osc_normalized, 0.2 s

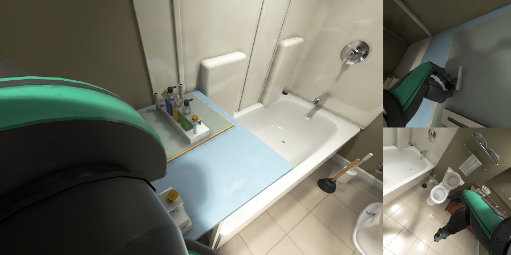R 423 -420 512, 0 0 -100, 100 0 0, 96, tips 15 -12 123, 21 106 124, 4 106 125, -13 107 122, -28 104 102. L -9 586 30, 0 0 -100, 50 -86 0, 16, tips 15 -31 124, 24 -62 125, 6 -61 125, -10 -40 64, -21 -40 58. Base. Head 50 42. Camera 68 64 555, 46 57 -69, 76 -65 -2

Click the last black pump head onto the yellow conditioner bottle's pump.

[0.000, 0.000, 0.000, 0.000, 0.000, 0.000, -1.00, 0.000, 0.000, 0.000, 0.000, 0.000, 0.000, 0.000, 0.000, 0.000, 0.000, 0.000, 0.000, 0.000, 0.000, 0.000, 0.000, 0.000, 0.000, 0.000, 0.000, 0.000, 0.98, 0.001, 0.011, 0.005, -0.002, 0.009, -0.002, 0.000, 0.000, 0.000, 0.000, 0.000, -0.011, 0.001, -0.002, -0.010, 0.000, 0.000, 0.000, 0.000, 0.000]
